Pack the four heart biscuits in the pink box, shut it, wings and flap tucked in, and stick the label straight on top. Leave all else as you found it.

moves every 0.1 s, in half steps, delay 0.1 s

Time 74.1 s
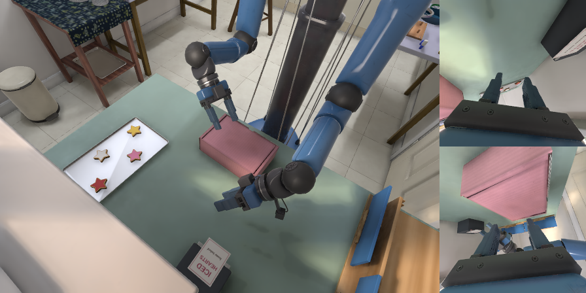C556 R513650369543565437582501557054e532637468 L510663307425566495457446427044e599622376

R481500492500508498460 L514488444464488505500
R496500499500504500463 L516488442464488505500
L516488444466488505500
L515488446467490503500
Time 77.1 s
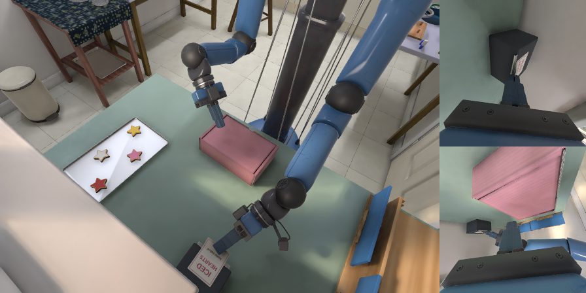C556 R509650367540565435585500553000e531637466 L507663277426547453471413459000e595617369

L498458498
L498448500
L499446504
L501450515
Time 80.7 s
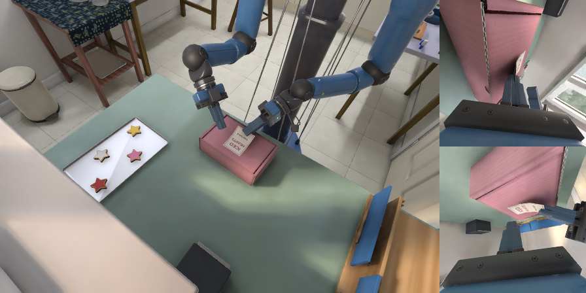C556 R511651365540565435585500553000e531637466 L530661369423547456469413461000e649634425

R541534460
R539534459
R531532468
R521528480
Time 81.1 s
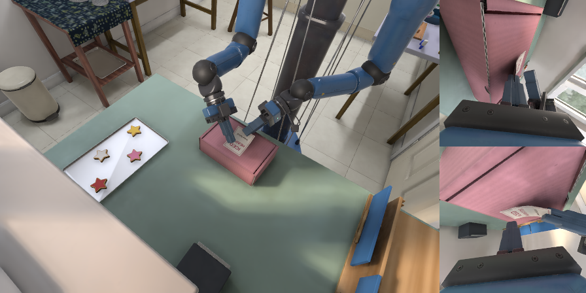C556 R519659357540565435585500553000e531637465 L530661369423547456469413461000e649634425

R510522492 L500500500
R502516498
R500512500 L500500500500500500510
R500510502500498500500 L500500500500500500509
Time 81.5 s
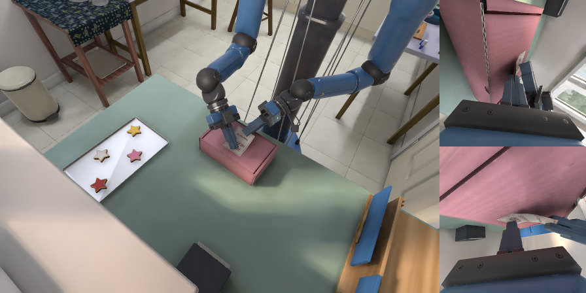C556 R521663355540564435585500553000e531637464 L530661369423547456469413461000e649634425

R500510502
hold
hold
hold
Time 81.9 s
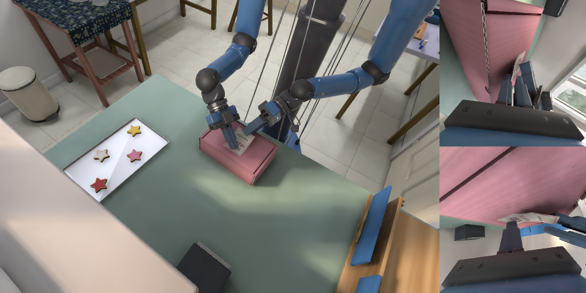C556 R521663355541564435584501554000e531637464 L530661369423547456469413461008e649634425

L502500500
L513498507
L528498514
L548498522
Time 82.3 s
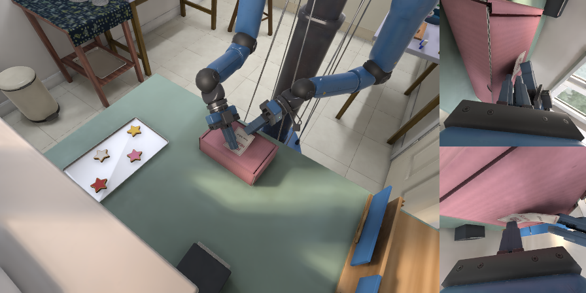C556 R521663355541563435584501554000e531637464 L532661370423547456469413461008e650634426

L559498529
L553510528
L539524518
L519538506
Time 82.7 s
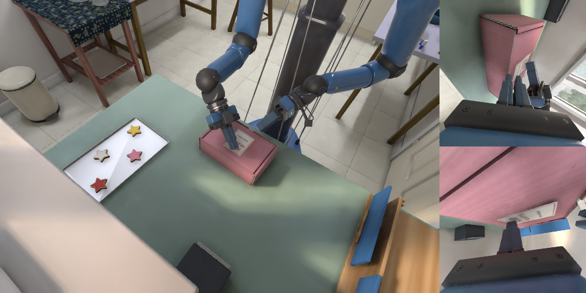C556 R521663355541564435584501554000e531637464 L544662376423547456469413461008e662629429

R500510502 L503548496
R506510509 L493538492
R514510519 L493520492
R519510526 L497508495
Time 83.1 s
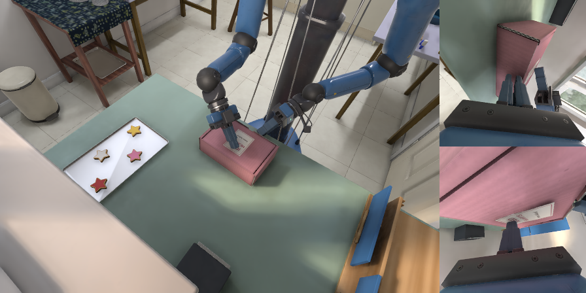C556 R522663356541564435584501554000e532637465 L544670376423547456470413461008e663628430

R522510529 L497508495
R522510529
R522512531
R524512532
